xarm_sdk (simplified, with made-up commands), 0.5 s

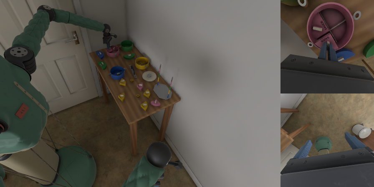R 760 -307 326, 0 0 -100, 0 -100 0, 110. L 458 975 65, 0 0 -100, -35 -94 0, 7. Base. Camera 672 -508 1129, 5 63 -78, 100 -6 2
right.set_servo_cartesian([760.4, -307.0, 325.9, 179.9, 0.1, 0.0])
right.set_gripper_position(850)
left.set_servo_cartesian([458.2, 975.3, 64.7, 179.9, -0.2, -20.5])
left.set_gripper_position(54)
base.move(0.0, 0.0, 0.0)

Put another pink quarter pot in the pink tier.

right.set_servo_cartesian([760.2, -307.1, 326.0, 180.0, 0.1, 0.0])
left.set_servo_cartesian([458.0, 974.6, 42.6, 180.0, -0.2, -20.5])
left.set_gripper_position(0)
